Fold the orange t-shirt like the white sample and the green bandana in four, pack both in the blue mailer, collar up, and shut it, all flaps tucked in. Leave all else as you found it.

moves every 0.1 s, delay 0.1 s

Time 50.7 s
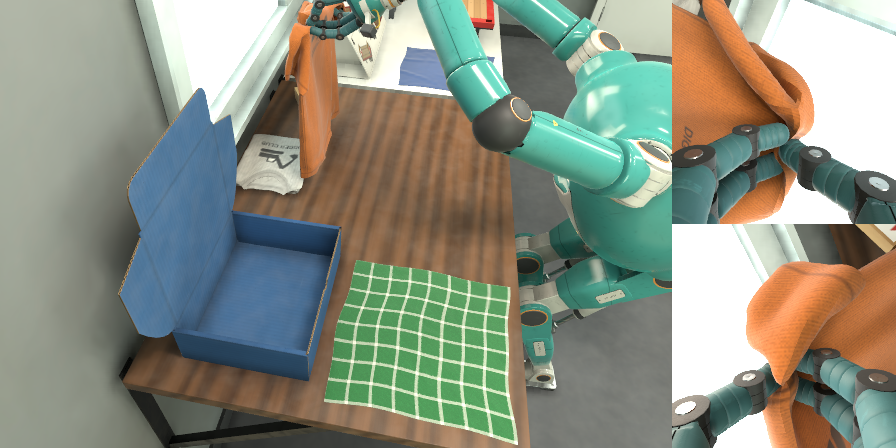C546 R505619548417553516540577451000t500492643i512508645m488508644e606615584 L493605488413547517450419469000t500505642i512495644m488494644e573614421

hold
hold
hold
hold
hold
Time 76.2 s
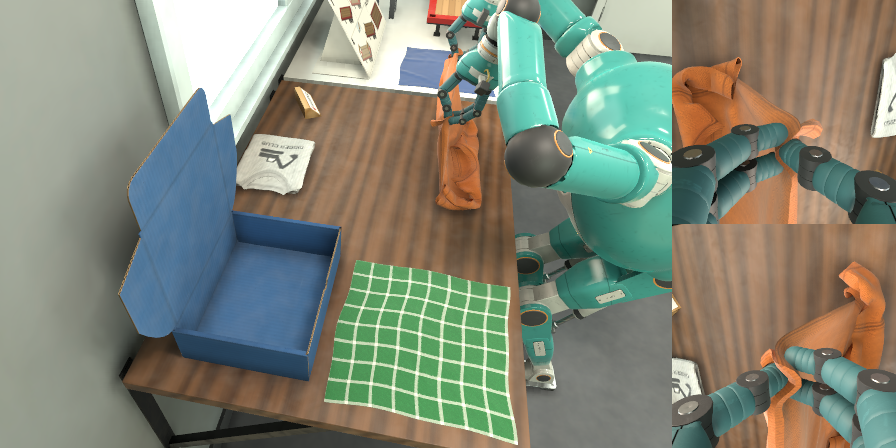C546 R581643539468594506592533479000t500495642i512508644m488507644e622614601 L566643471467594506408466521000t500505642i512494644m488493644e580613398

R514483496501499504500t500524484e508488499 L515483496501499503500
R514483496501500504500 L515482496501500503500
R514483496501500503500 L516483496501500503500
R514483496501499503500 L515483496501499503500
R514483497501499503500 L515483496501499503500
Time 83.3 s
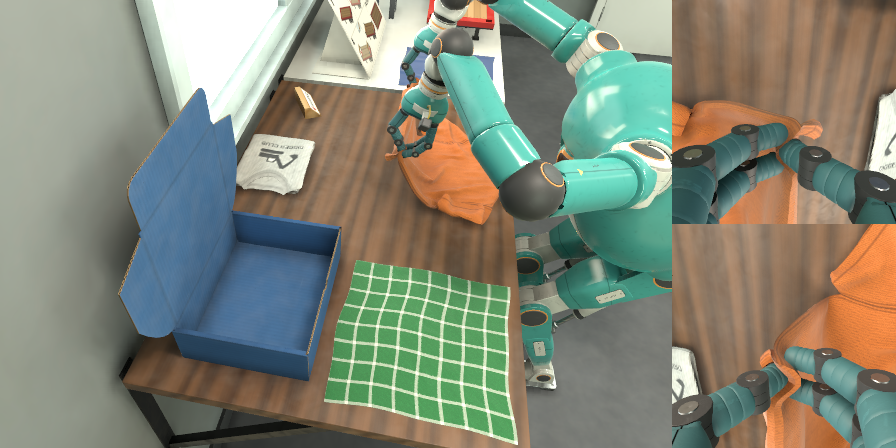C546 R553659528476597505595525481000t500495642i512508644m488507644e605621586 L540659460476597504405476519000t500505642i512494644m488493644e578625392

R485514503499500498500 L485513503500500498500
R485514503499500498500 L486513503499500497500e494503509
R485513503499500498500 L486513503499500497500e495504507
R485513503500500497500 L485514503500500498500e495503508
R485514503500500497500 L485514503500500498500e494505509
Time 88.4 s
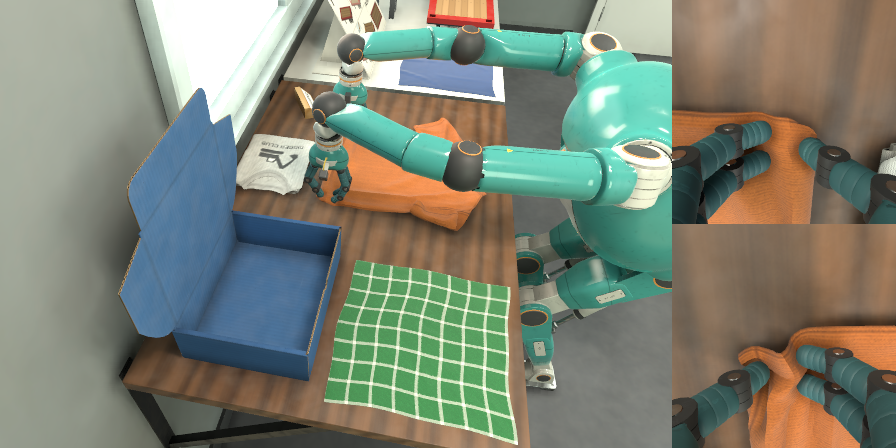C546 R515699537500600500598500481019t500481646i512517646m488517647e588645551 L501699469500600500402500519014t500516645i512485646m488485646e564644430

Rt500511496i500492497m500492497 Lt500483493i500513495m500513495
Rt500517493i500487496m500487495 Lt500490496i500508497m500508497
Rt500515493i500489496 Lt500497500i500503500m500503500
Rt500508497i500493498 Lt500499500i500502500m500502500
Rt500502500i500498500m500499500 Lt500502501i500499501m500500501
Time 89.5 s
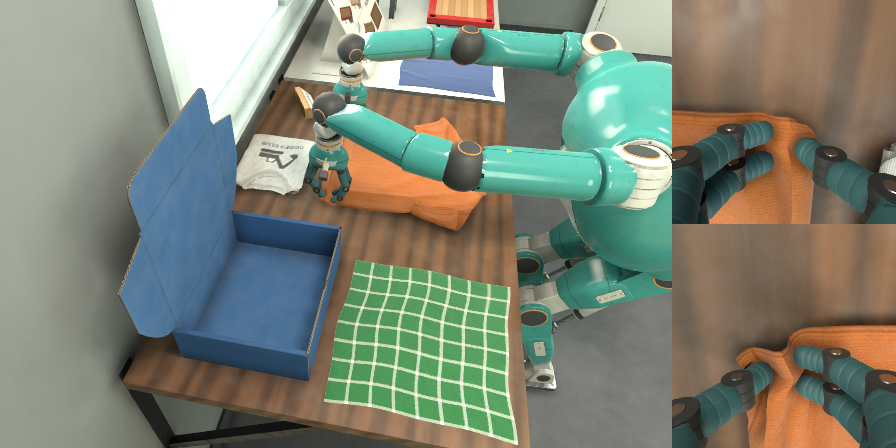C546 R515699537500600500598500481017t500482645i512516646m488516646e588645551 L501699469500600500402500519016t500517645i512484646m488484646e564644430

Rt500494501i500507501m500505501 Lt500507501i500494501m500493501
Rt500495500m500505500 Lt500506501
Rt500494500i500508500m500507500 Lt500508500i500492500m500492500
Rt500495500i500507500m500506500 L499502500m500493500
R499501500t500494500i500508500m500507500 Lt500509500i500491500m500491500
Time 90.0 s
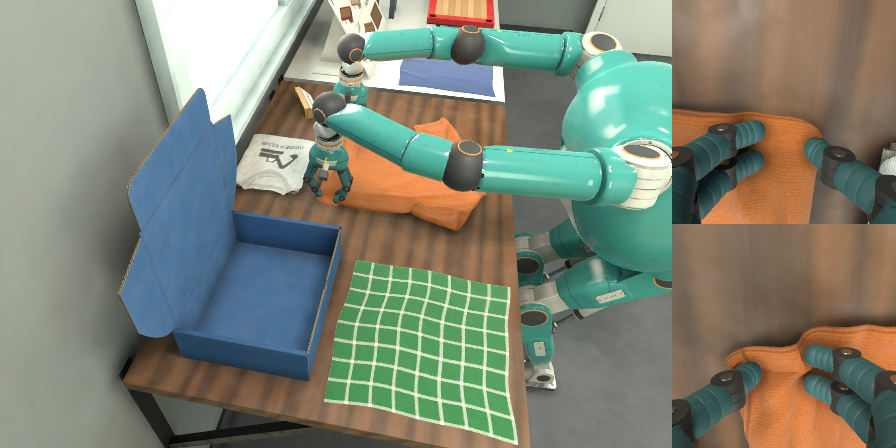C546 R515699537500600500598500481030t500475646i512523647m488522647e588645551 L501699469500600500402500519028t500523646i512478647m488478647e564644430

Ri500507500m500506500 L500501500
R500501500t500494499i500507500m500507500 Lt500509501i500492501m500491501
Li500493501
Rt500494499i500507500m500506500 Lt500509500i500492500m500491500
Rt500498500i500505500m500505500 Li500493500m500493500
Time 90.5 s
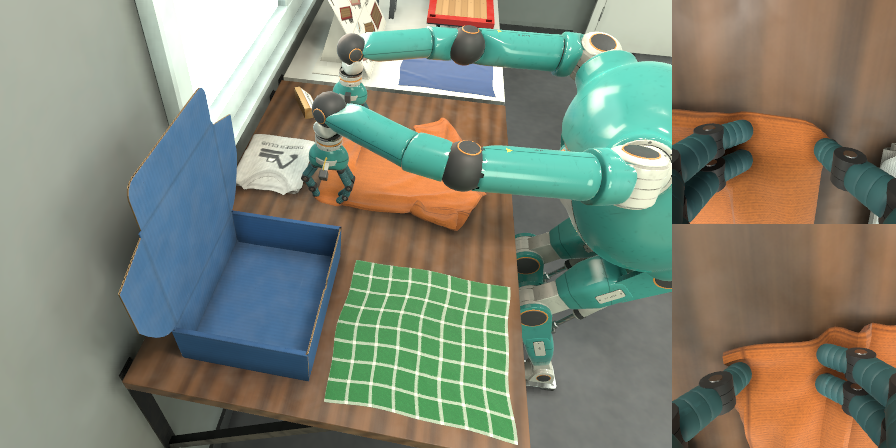C546 R514699537500600500598500481046t500468645i512531646m488530647e588645551 L501699469500600500402500519043t500530645i512470646m488470646e564644430

Rt500505500i500498500m500497500 Lt500507500
Rt500516497i500487498m500487498 Lt500495500i500504500m500504500
Rt500526492i500478495m500478495 Lt500482496i500515498m500514498
Rt500527490i500476494m500477493 Lt500470490i500524494m500524494
Rt500517493i500484495m500485495 Lt500470488i500524493m500524493
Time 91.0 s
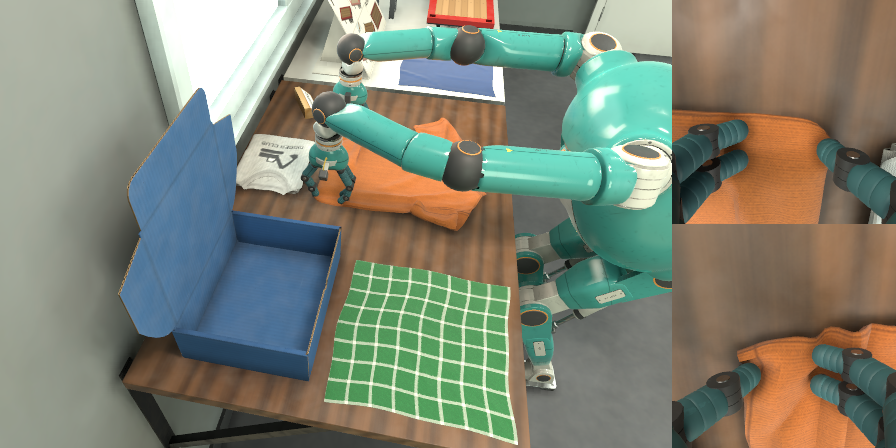C546 R515699537500600500598500481026t500480642i512523645m488522645e588645551 L501699469500600500402500519042t500528644i512470646m488469646e564644430

Rt500501500i500498500m500498500 Lt500488495i500510497m500511497
Rt500484506i500513504m500513504 Lt500513506i500491503m500491503
Rt500475508i500520505m500521505 Lt500528509i500480505m500481505
Rt500477506i500518504m500519504 Lt500527508i500481505m500481505
Rt500486503 Lt500516503i500488502m500488502
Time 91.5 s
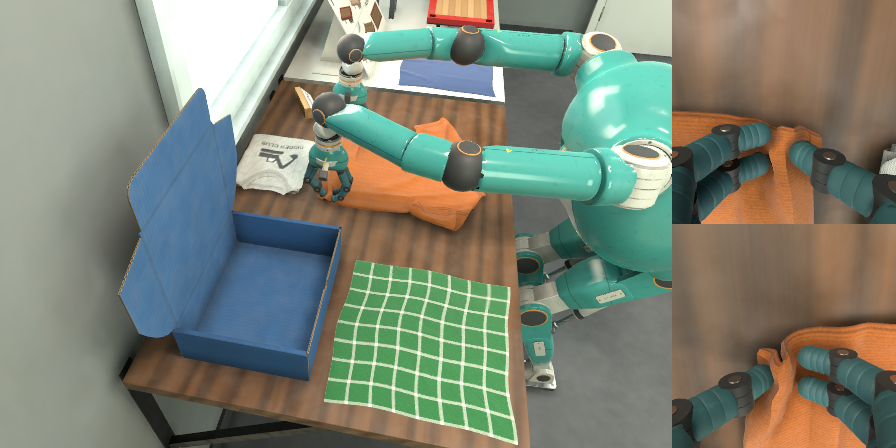C546 R514699537500600500598500481032t500476644i512525646m488525646e588645551 L501699469500600500402500519030t500523643i512476645m488476645e564644430

Ri500506501 Li500494501m500493501
Ri500504500m500504500 Lt500502500i500496500m500495500
Rt500497500i500506500m500506500 Lt500503500i500494500m500493500
Ri500506500 Li500494500m500493500
Ri500505500m500505500
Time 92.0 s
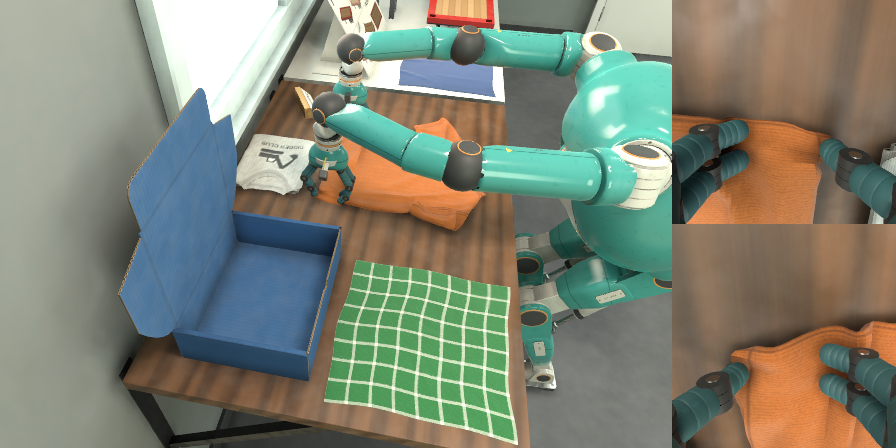C546 R514699537500600500598500481050t500466645i512533647m488533646e588645551 L501699469500600500402500519050t500534645i512467646m488467646e564644430

Lm500496501
hold
Ri500501500
R500500500m500500501 L500500500t500497500i500502500m500501500
R500496500t500503500i500498500m500498500 L500497500t500493499i500506499m500505499
R500491500t500507499i500495500m500495500 L500492500t500489498i500509499m500509499
R501484500t500511498i500491499m500492499 L501484499
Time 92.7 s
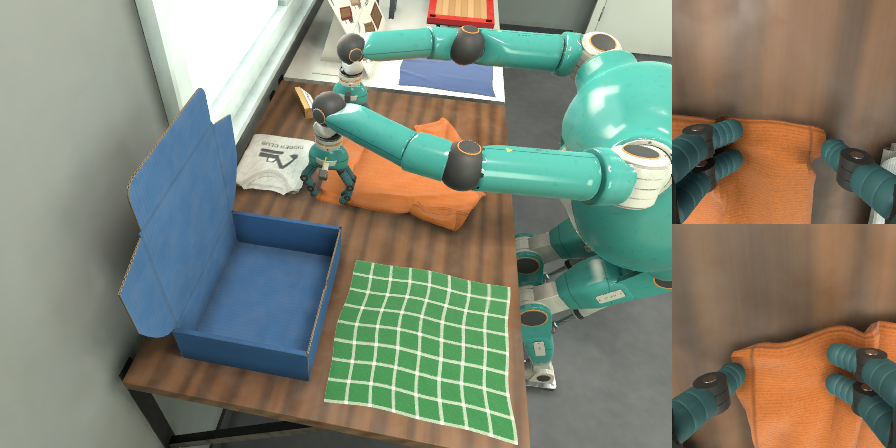C546 R515698537500600500598500481055t500465645i512537646m488537647e588644551 L501699469500600500402500519052t500533645i512465646m488464646e564644430

R502479500t500497500i500499500m500499500 L503478499t500506501i500497501m500498501
R504477500m500502500 L504477499
R505479500 L504478498t500509502
R506480502 L506480495
R507480503e503487513 L507481494
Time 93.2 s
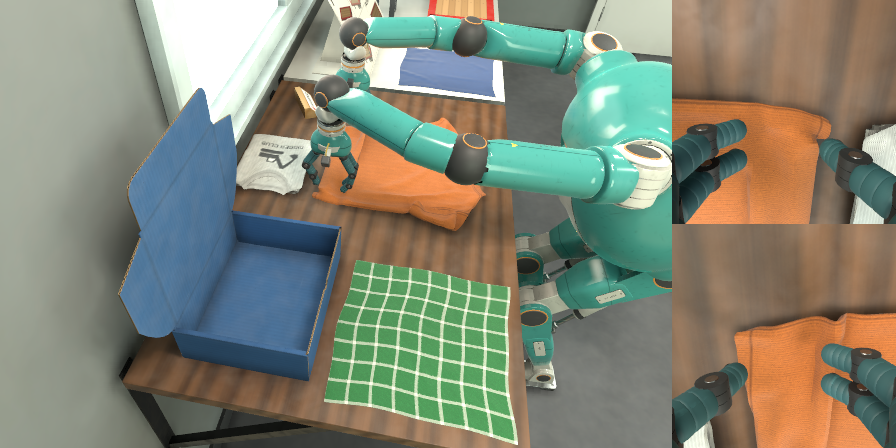C546 R516688537500600500598500481052t500465645i512534646m488534646e588639553 L502688468500600500402500519052t500535645i512466647m488466647e565639429

R509481505e504488516 L509481491
R510483507e505490518 L510482489
R512483508e506490521 L511482486
R513484509 L513483484
R514485511 L514484482
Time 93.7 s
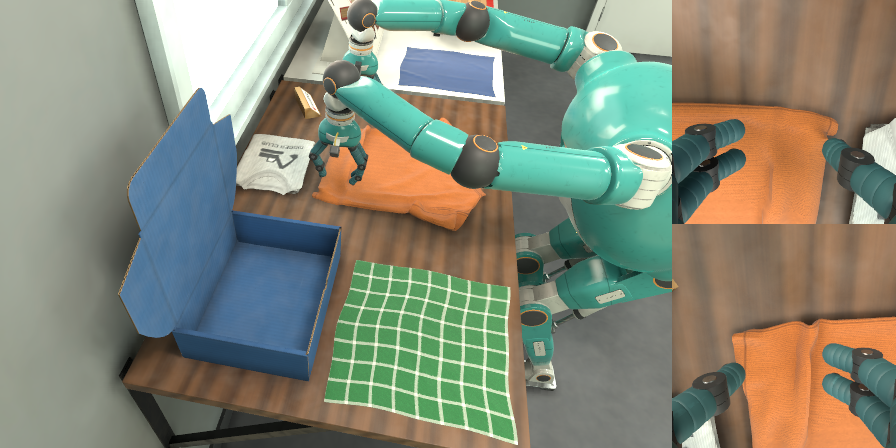C546 R521678540500600500598500481053t500464645i512535646m488535646e591633562 L507678463499600500402499519054t500536646i512465647m488465647e566634420

R516486513 L515486479
R517487514 L516488477
R518489515 L517489476
R519491516 L518490475
R518492515 L517492476
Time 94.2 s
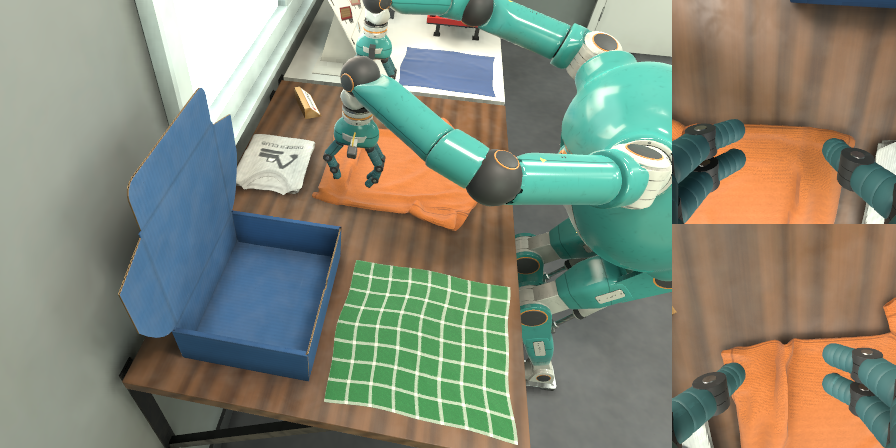C546 R530671547499600500598501481053t500464645i512535646m488535646e596630576 L516671452499600500402499519054t500536646i512465647m488465647e571631405

R514495512 L514495481
R509498508 L509497487
R504499504 L504499494
L501500498
R500500500
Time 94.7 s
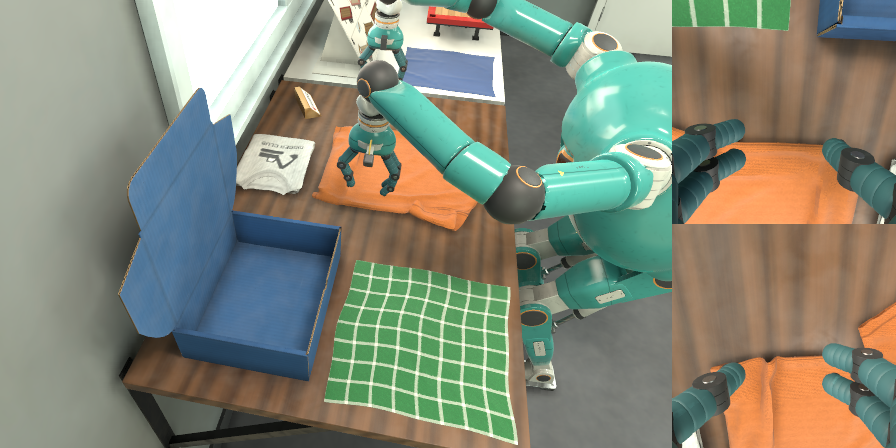C546 R536668552500600500598500481053t500464645i512535646m488535646e601629584 L522668443499600500402499519054t500536646i512465647m488465647e575630395

L500500500
hold
B500498507
B501494518
B502489531
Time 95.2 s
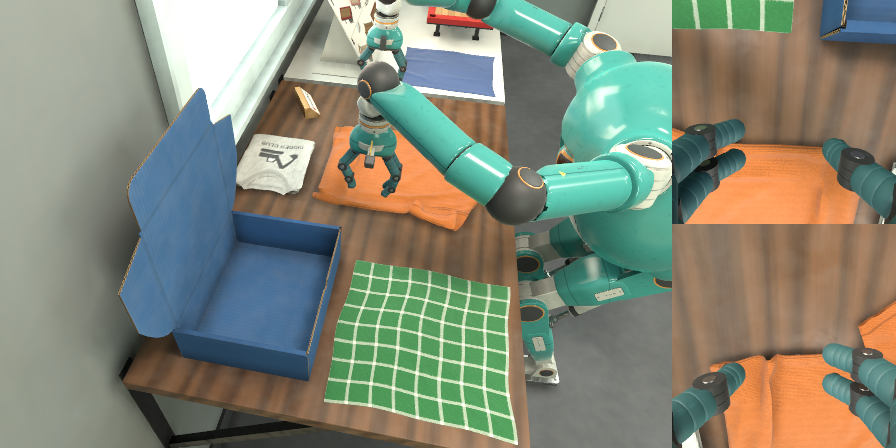C546 R535668551500600500598500482053t500464645i512535646m488535646e600629584 L523668441500600500402500518054t500536646i512465647m488465647e576630394

B503484543
B504480554
B505478562
B506476569
B506474573
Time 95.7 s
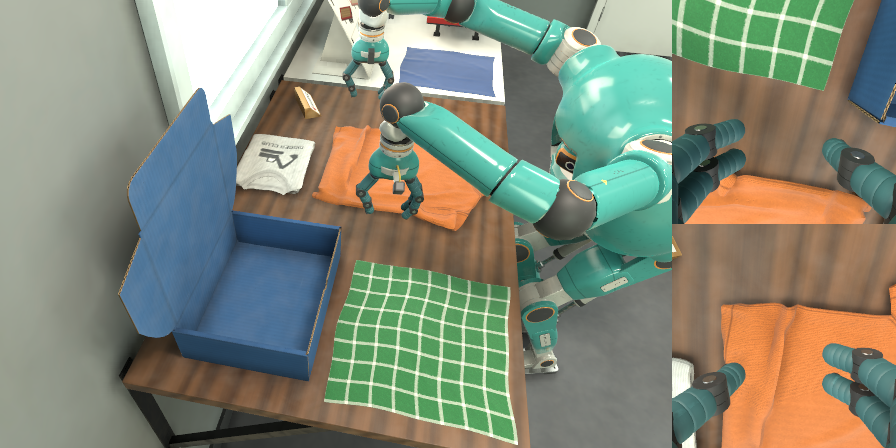C546 R525668532500600500600500501053t500464645i512535646m488535646e583629577 L533668422499600500400499499054t500536646i512465647m488465647e592630386

B506473576
B507473576
B507474574
B506475569
R500500500 B505478563
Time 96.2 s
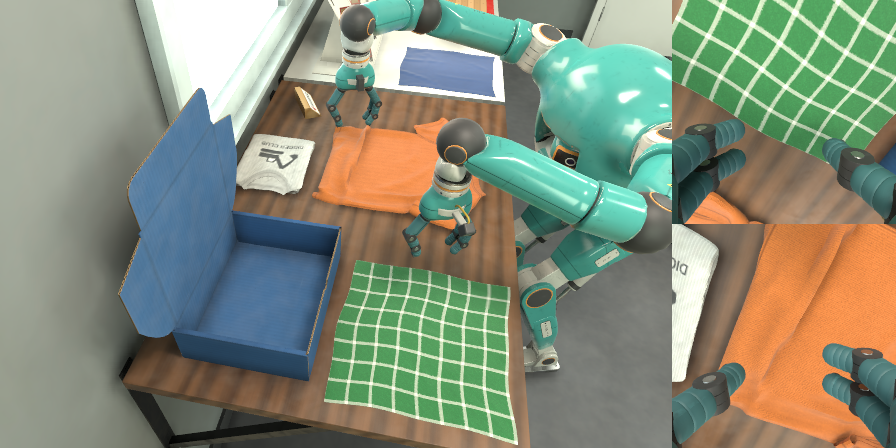C546 R515668501500600500596500529053t500464645i512535646m488535646e559629561 L554668398499600500404499471054t500536646i512465647m488465647e620630380

B504481555
B503485544
B502488532
B501493520
hold
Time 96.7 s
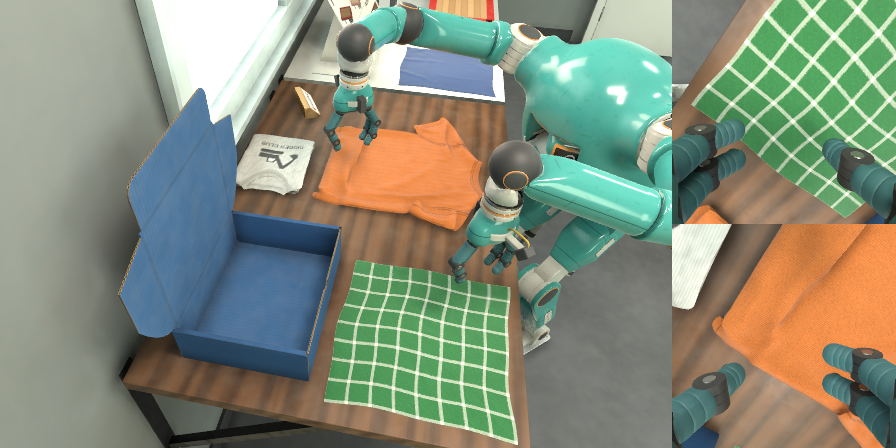C546 R514668481500600500589500545053t500464645i512535646m488535646e546629546 L570668386499600500411500455054t500536646i512465647m488465647e640630380

hold
hold
hold
hold
R500500500500501500500 L500500501500501500500
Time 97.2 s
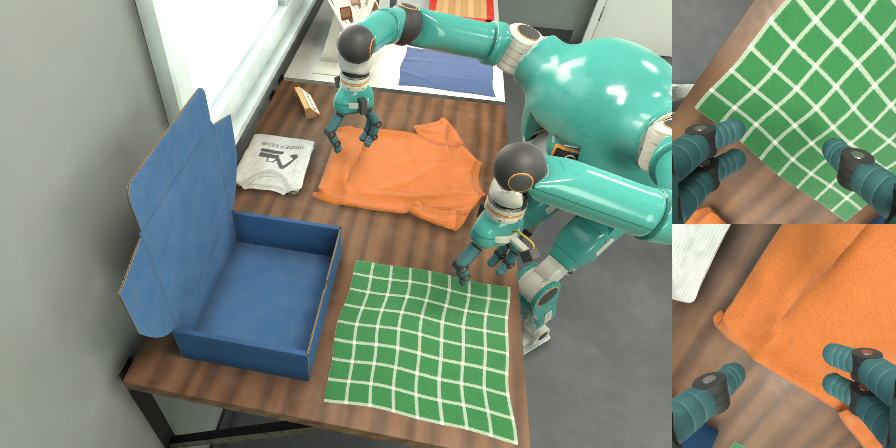C546 R514668481500600500589500545053t500464645i512535646m488535646e545629545 L570668386500600500411500455054t500536646i512465647m488465647e641630380

R500500500500503500500 L500500503500503500500
R500500500500504500500 L501500505500504500500
R499500500500506500500 L501500507500506500500t500499500i500501500m500501500
R499500500500508500500t500504500i500497500m500497500 L501500510500509500500
R499500500500511500500t500502500i500499500m500498500 L501501513500511500500
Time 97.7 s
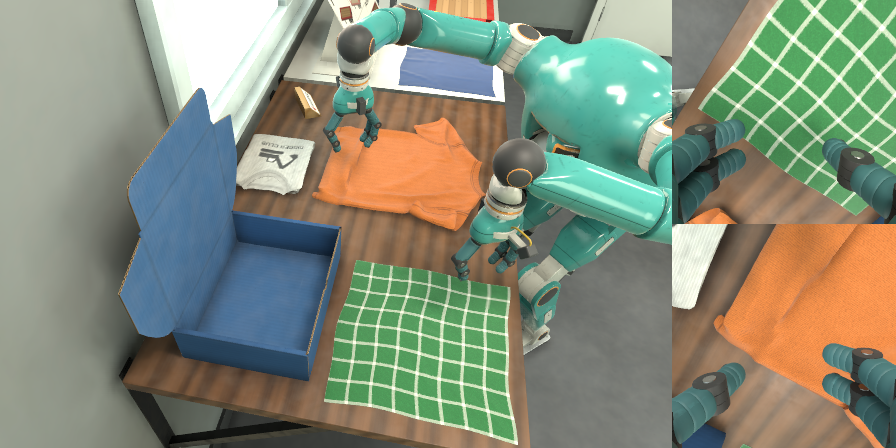C546 R514668481500600500592500538053t500464645i512535646m488535646e545629545 L571668388500600500408499462053t500535646i512465647m488465647e642630380

R498501500500513500500t500505500i500496500m500496500 L501501515500512500500t500499500i500501500m500501500
R498501500500514500500t500500501i500499500m500500501 L501501516500514500500
R498501500500514500500m500499500 L501501517500515500500t500495499i500503499m500504499
R498502500500515500500t500499500 L501502517500515500500t500498500i500502500m500502500
R498502500500515500500 L501502517500515499500t500495499i500504499m500504499
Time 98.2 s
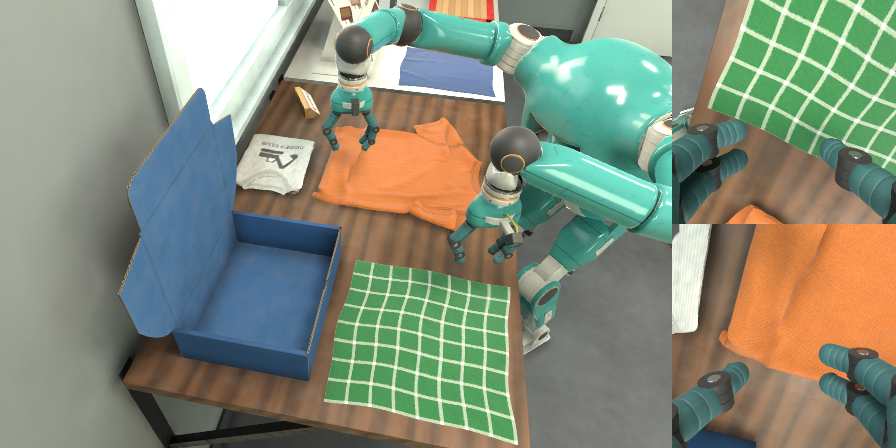C546 R513669481500600500599500511048t500467646i512532647m488532647e545630545 L571669398499600500401499489047t500532645i512468646m488468646e640630380

R497502500500515500500t500502499 L501502517500515499500t500500501i500501500m500501500
R497502500500515500500t500501500i500499500m500499500 L501502517500515500500t500501500
R498502500500515500500i500499500m500500501 L501502517501515500500t500500501
R498502500500515500500t500504499i500496499m500496499e500497498 L500502517501515500500i500501501
R497503500500515500500t500502500i500498500m500498500 L500503517500515500500t500499500i500499501
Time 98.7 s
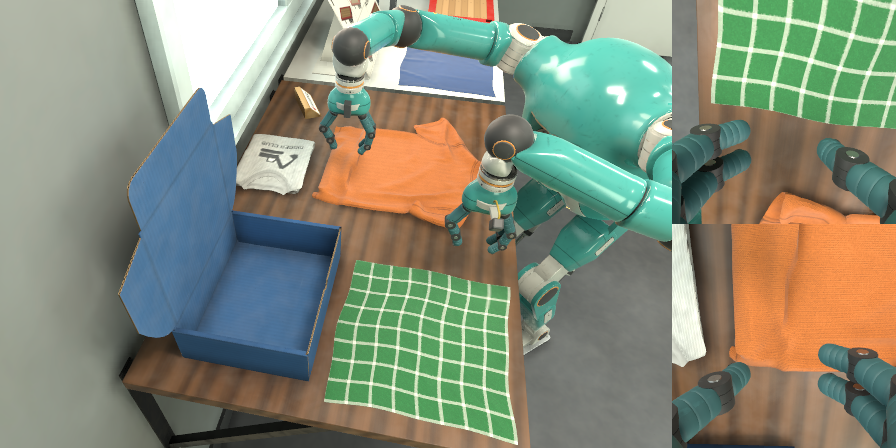C546 R512670481500600500599500486047t500468645i512532647m488532647e545630544 L572670406500600500401500514046t500532646i512469646m488469646e639631381

R497503500500515500500t500506499i500496500m500495499 L500503517500515500500t500495499i500503500m500503500
R498503500500515500500t500500501i500499500m500499500 L500503517500515500500t500498499i500501499m500499500
R498503499500515500500t500504500i500497500m500497500 L500503517500515500500t500496499i500504499m500502500
R497503499500515500500t500499500i500500501m500500501 L500503516500515500500t500501500i500500501m500500501
R497504500500515500500 L499503516500515500500t500497500i500502500m500503500
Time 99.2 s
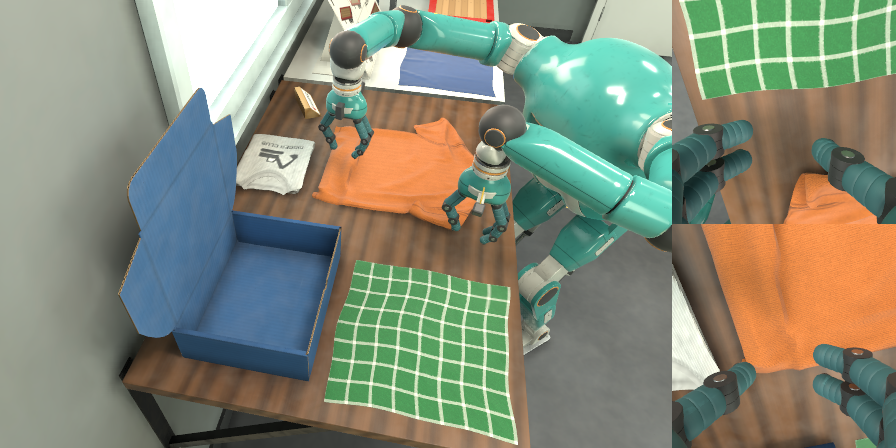C546 R510671480500600500590500456038t500473645i512528646m488527646e545630544 L572671416500600500410500544040t500528645i512471646m488470646e635632383

R497504500500515500500t500499500i500499500m500500501 L499503516500515500500t500501500i500502500e494499504
R497503500500515500500m500499500 L500503517500515500500t500496499i500503499m500503499e494499504
R497503500500515500500 L500503516500515500500t500501500i500501500m500501500e492500505
R497503500500515500500 L499504516500515500500
R497505499500515500500 L499504516500515500500t500502501
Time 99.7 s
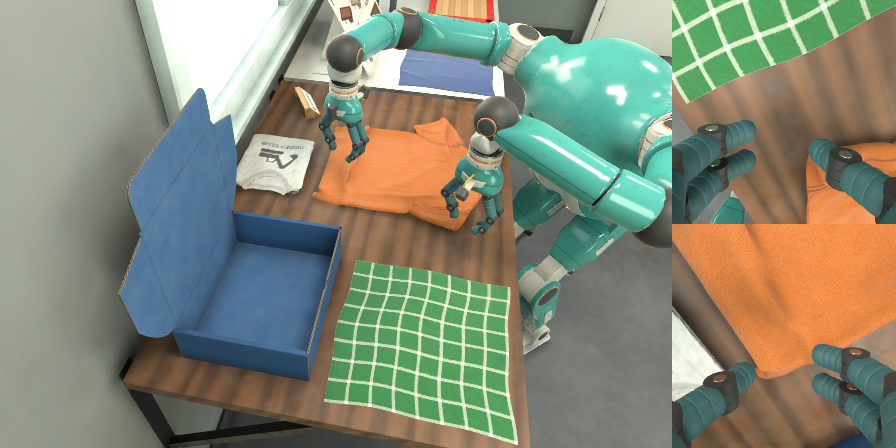C546 R509673480500600500576499435038t500472645i512527647m488527647e545631543 L571673424500600500425500566036t500526645i512473646m488473646e632632385

R496505499500515500500 L499504516500515500500
R496505498500515500500 L499504516500515500500
R497505498500515500500e500500496 L499505515500515500500
R497506497501515500500e502499496 L498505515500515500500
R496506497500515500500 L498506516500515500500
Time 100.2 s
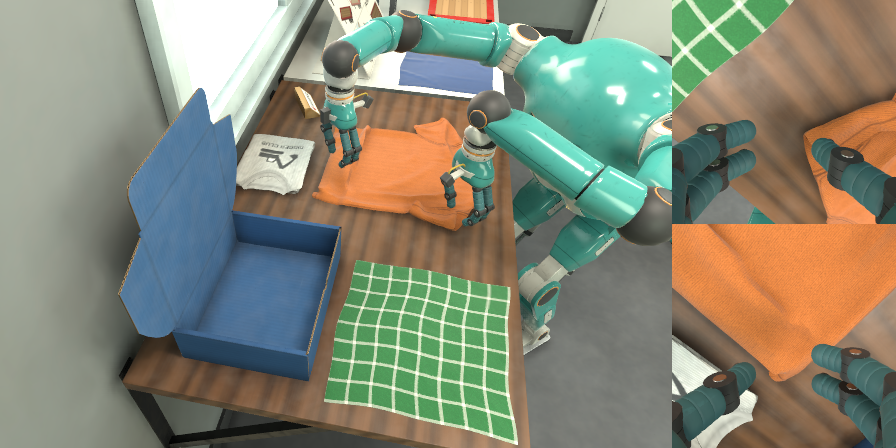C546 R507676480501600500554500416038t500472645i512527647m488527647e545632542 L570675432500600500446500584038t500528646i512473646m488473646e627634388

R496506497500515500500 L498506516500515500500
R495507497500515500500 L498507515500515500500
R496507496500515501500 L497506515501515500500
R496508496500515501500 L497507515501515500500
R495508496500515500500 L497507515500515500500
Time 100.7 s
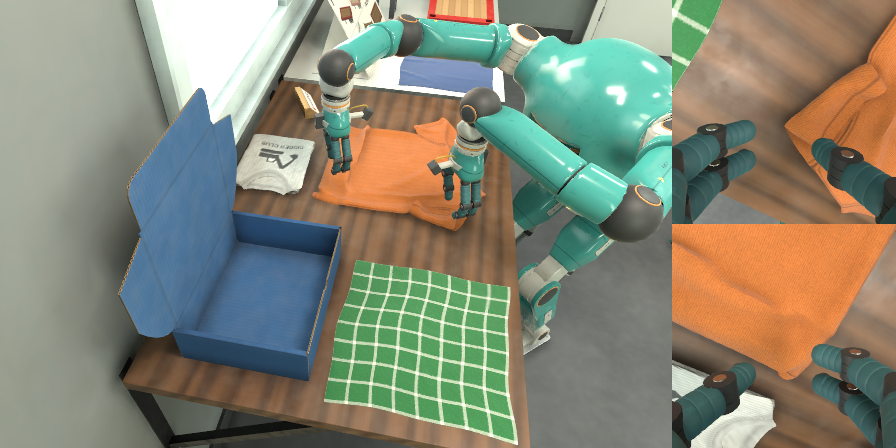C546 R505679478500600500528500404038t500472645i512527647m488527647e545633539 L569679441500600500472500596038t500528646i512473646m488473646e622636391

R495509495500515500500 L497508515500515500500
R496508495500515500500 L497508515500515500500
R496508495500515500500 L497508515500515500500
R495508495500515500500 L497507515500515500500
R495509496500513500500 L497507513500513500500
